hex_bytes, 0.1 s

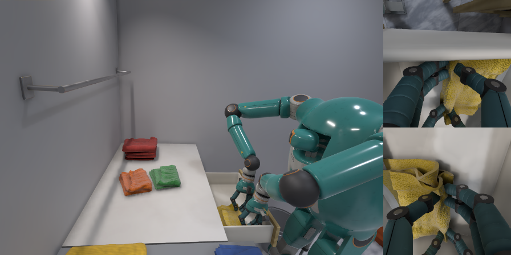R 276 658 864, -16 98 -16, 98 17 11, 4, tips 0 -18 145, 12 3 146, -12 2 147. L 286 657 746, -19 98 5, -98 -18 -12, 4, tips 0 18 145, 12 -3 148, -12 -3 146. Base. Camera 1356, 2 29 96, 100 -6 0

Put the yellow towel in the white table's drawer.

7FC8178117EF7F4802FEF8008008008008008008008008008037E88128117FD7FEFF4800800800800800800800800800800800800
